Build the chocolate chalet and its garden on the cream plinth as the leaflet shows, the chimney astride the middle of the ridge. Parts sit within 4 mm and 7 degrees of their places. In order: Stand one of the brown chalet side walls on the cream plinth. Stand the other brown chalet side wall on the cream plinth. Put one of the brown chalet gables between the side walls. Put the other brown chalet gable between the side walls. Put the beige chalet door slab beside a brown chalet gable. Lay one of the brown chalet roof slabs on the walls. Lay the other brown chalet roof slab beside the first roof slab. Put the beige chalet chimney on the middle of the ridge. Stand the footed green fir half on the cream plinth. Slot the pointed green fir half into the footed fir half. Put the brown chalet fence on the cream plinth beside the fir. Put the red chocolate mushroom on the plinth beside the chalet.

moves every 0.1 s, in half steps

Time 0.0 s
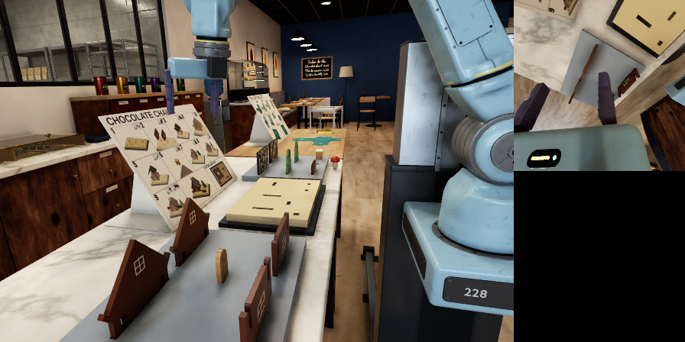C515 R471512406488598513591505540072e555438391

R500500500500500500460
R501508501503494500460
R505518503508486501460
R504534504518474503464
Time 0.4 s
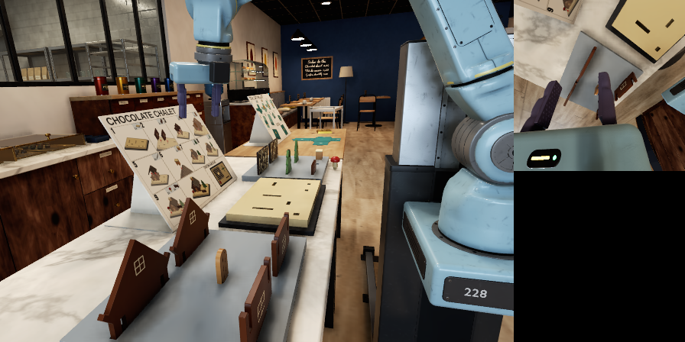C515 R471515406487598517588504547047e555438391

R501548504529458506500
R492556499536442511500
R478552490536430514500
R469544474530424516500
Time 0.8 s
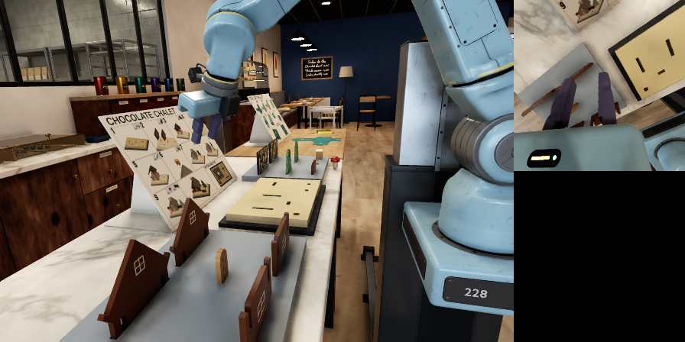C515 R468527405468590531558493581030e554438388

R464540457524422519500
R466536437519418518500
R472536420513416515500
R486534408506416513500
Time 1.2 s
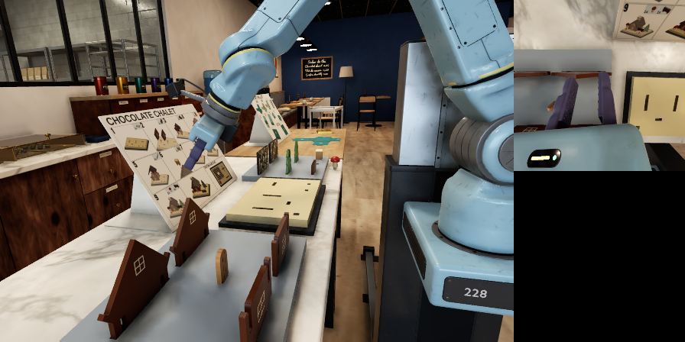C515 R462535391443581513503486599030e552438385

R499534397501416510500
R515536390498414507500
R531536390494418502500
R548534394492420499500e481514536
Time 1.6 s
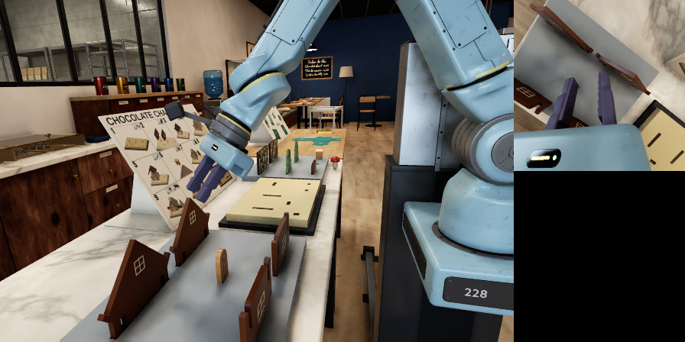C515 R466542367443578474445487582030e549441391

R558530406489426496500e482510510
R571532408489430494500
R577532418488432492500
R573530428486440491500
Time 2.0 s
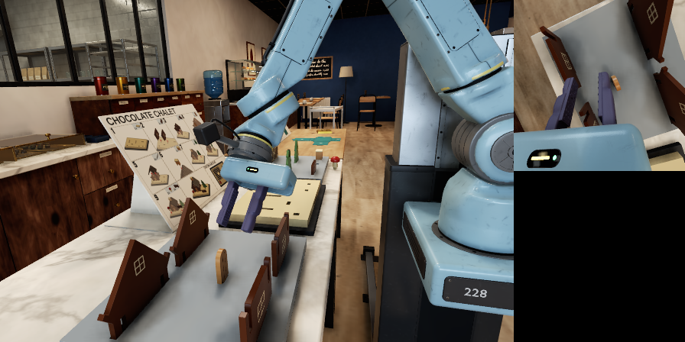C515 R482549348469577444410495544030e545443392

R555534438489456491500
R534532454495472494500
R513526470497486497500
R502516485
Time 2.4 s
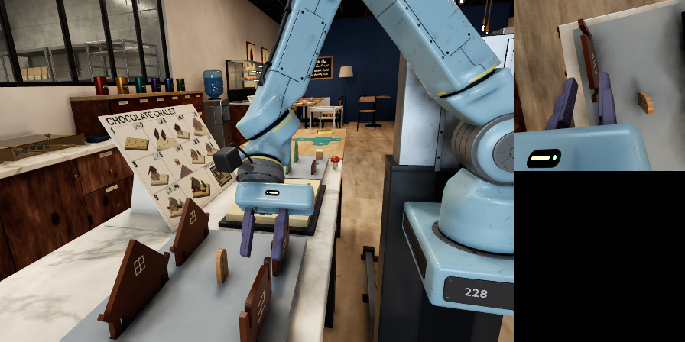C515 R489555339483575437404501527030e538447391

hold
R499500499
hold
hold
R500508494
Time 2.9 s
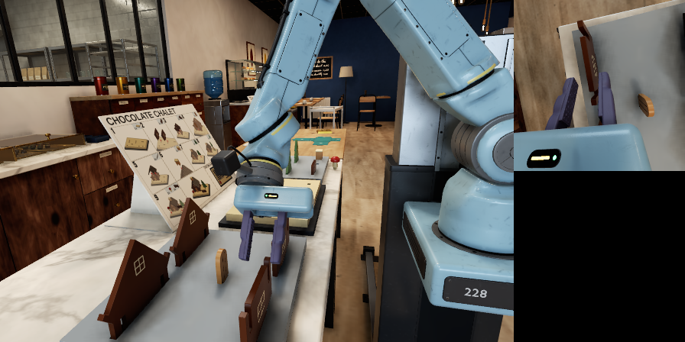C515 R488555339482575437404501527030e537448391

R499518487
R500528479
R500532473500498500500
R503530473
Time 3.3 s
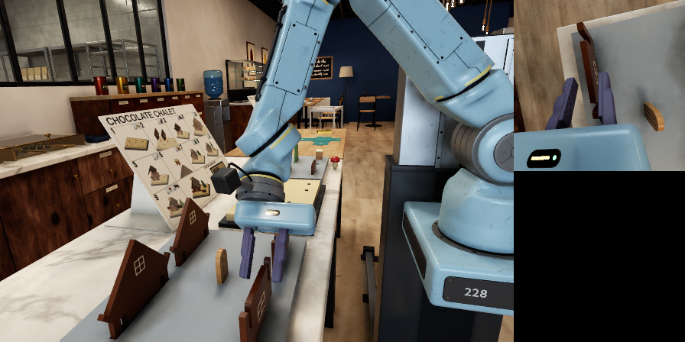C515 R488561335483575437404501527030e532452391

R504524478
R505514485
R503508492
R503504497
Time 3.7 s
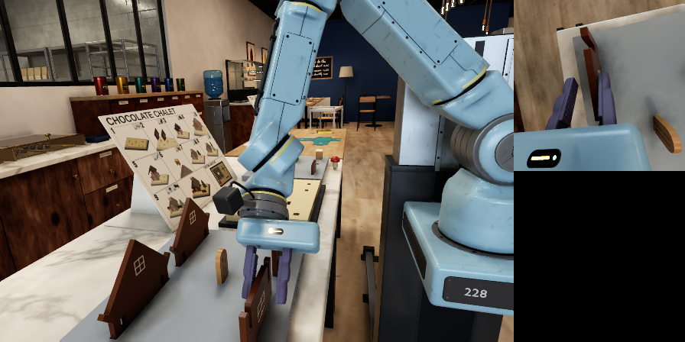C515 R489564331483576437404501527030e529455390

hold
hold
R500500500500500500478
hold
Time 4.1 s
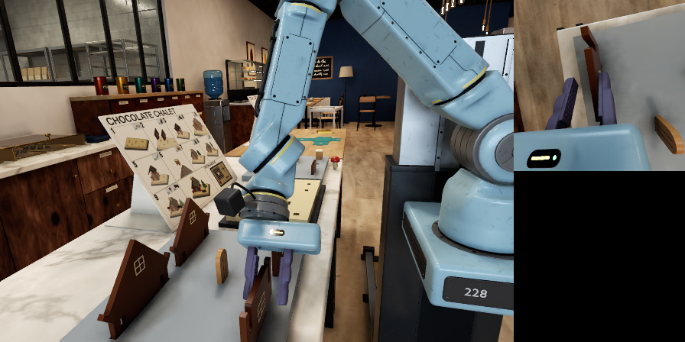C515 R489565331483575437404501527029e529455390

hold
hold
hold
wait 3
R500494500
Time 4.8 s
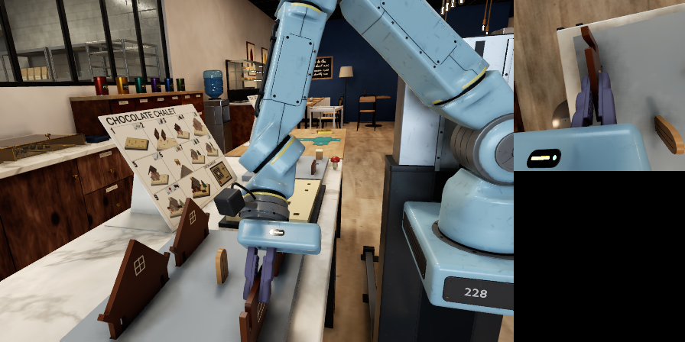C515 R489565331483576437404501527007e529455390

R500486500
R500474500501502499500
R500464500503504500500
R501460501506508498500
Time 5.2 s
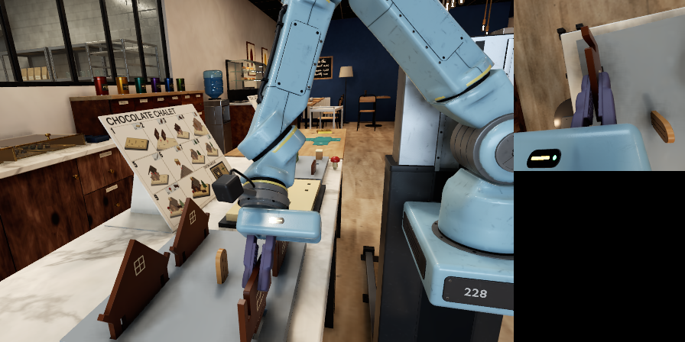C515 R489559331482576438404500528007e533451388

R503464503510516496500
R501472501514524495500
R503482503517528493500
R504488504516530491500
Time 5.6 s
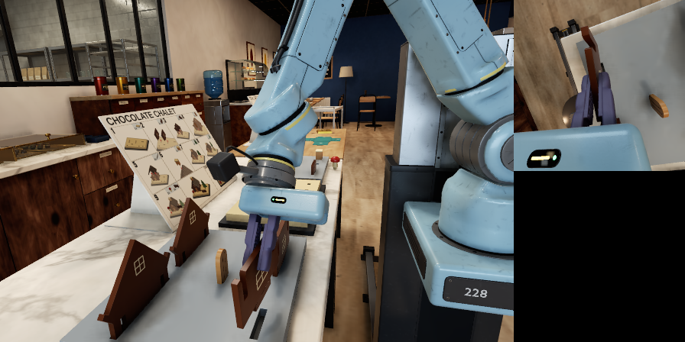C515 R490553332477583449410501543007e542444381

R504488504515532492500
R507486505515534492500
R505486503512536492500
R505486503507536493500
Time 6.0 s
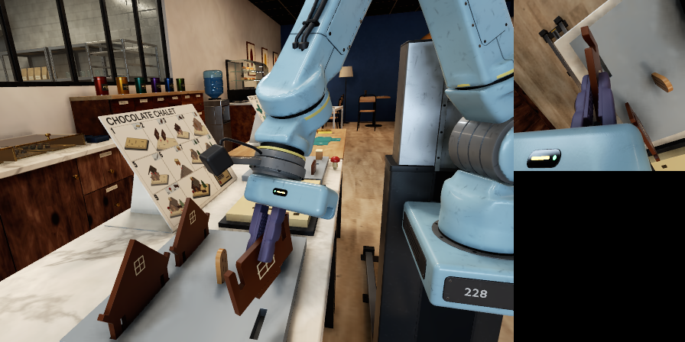C515 R491550333471589464423500564007e551439370

R504486504506538495500
R505484503501536499500
R507484502500536503500
R505484503498538504500
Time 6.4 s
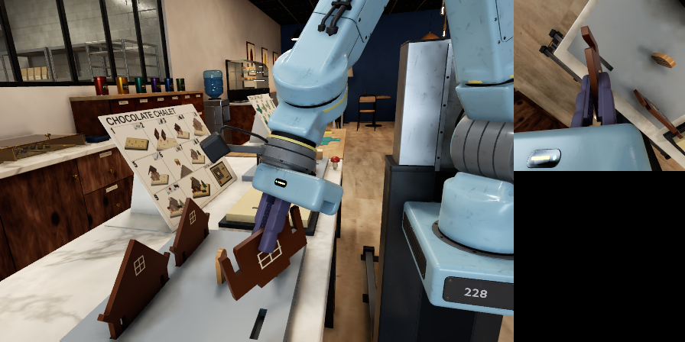C515 R492547334463590475444500583007e559437362

R506486500497536508500
R503486503495534512500
R503484503495534515500
R503484503496534517500
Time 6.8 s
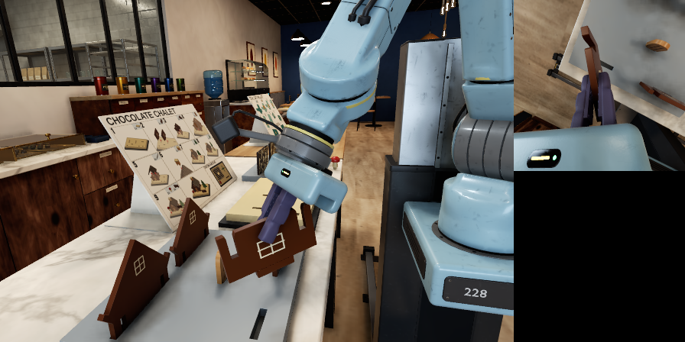C515 R493544334451585484468500595007e564435360

R503484503495532518500
R503486503495528518500
R501486501498524515500
R503490500499518511500
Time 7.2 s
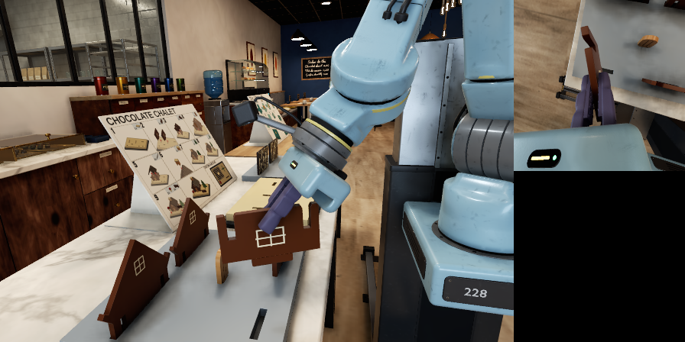C515 R493541334438578493489500599007e567434362

R501494501499512508500
hold
hold
hold
hold
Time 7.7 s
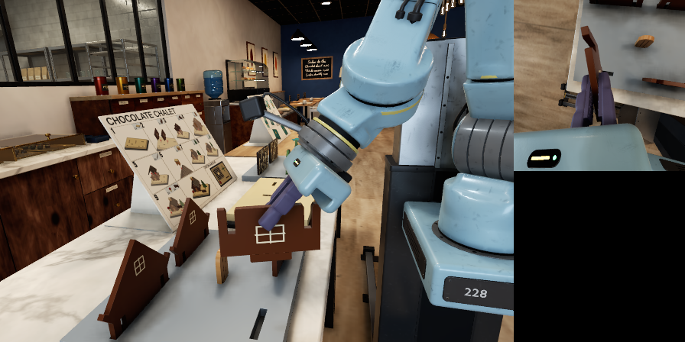C515 R493540335434575496495500600007e567434361

B494500495
B483500488
B471500479
B461500471
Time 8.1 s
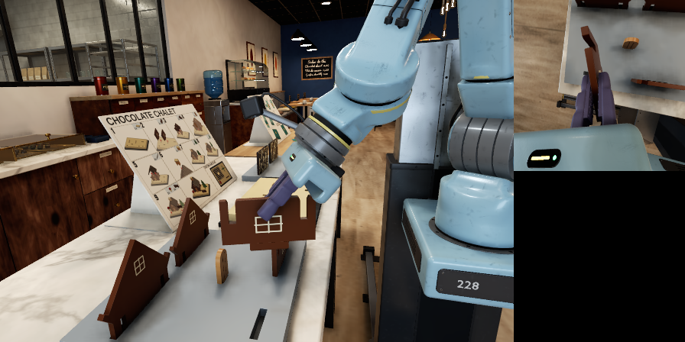C515 R493540344434575499498500600007e568434368

B451499463
B444498458
B440496456
B437493453
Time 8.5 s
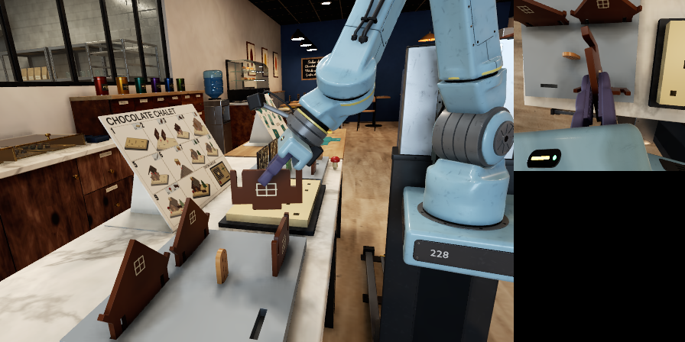C515 R495540380435575507510500599007e571434395

B436490452
B438489453
B445488458
B453488463
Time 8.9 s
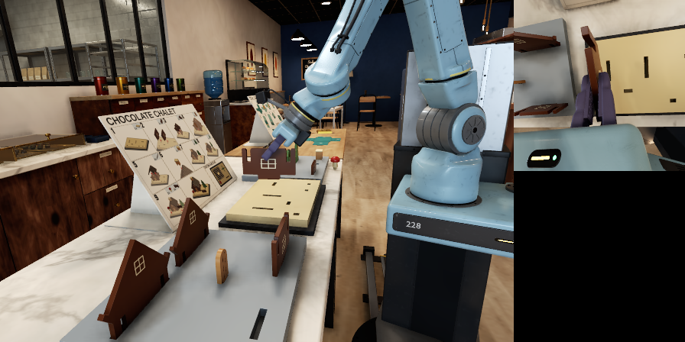C515 R498540423436575515524500597007e576434427

B461489469
R501498499501500501500 B470490476
B481493485
B492497494
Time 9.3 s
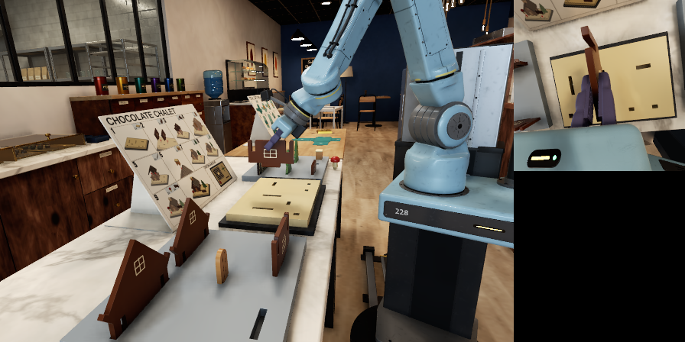C515 R500540446437575520531500595007e579434444

hold
hold
hold
hold
